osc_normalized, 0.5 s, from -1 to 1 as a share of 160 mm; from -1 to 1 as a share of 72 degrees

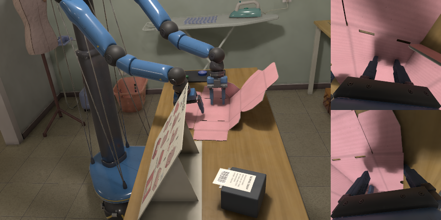R 612 -49 26, 0 37 -93, -88 -43 -18, 94. L 662 101 18, 13 -21 -97, 86 51 0, 44. Base. Camera 1396 -1093 749, -59 65 -48, 77 63 -10

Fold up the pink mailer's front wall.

[-0.025, -0.017, 0.161, 0.138, -0.249, 0.006, -1.00, 0.000, 0.000, 0.000, 0.000, 0.000, 0.000, 0.06, 0.000, 0.000, 0.000]
